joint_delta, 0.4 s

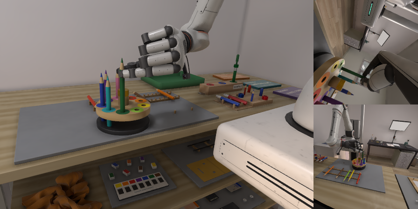R joints 1 27 125 -79 -114 -17, 406 262 170, 22 95 -24, -97 24 4, 0, tips 21 53 177, 23 80 178, 10 64 89, -15 61 80, -31 59 72. Torso joints 507. Base. Camera -51 464 273, 79 -50 -35, -52 -85 4

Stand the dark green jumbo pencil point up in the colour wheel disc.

R500515499494510483500t501513496i502488495m500500500r500500500l501499500 B500500500
